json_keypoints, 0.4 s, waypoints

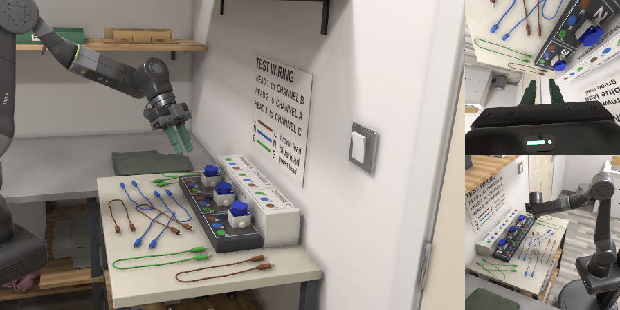R 437 -382 232, -3 -58 -81, 100 -4 0, 26. Base. Camera -481 -1269 636, 75 59 -31, 63 -78 4
{"arm": {"points": [440.3, -312.0, 329.4, 414.1, -381.1, 232.1, 459.8, -383.1, 232.0]}, "base": [0.0, 0.0, 0.000]}

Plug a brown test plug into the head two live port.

{"arm": {"points": [440.8, -311.8, 233.4, 414.7, -380.8, 136.1, 460.4, -382.8, 136.0]}, "base": [-0.1, 0.0, 0.000]}
